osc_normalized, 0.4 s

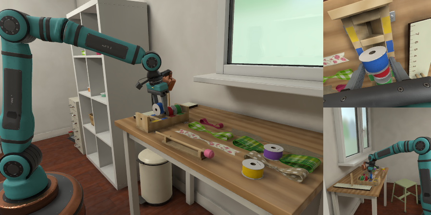R 643 -324 91, 19 0 -98, 2 100 0, 57. Base. Camera 46 -1119 354, 58 77 -26, 79 -61 -4

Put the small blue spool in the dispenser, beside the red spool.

[0.005, 0.000, -0.133, -0.008, 0.066, -0.065, 0.00, 0.000, 0.000, 0.000]
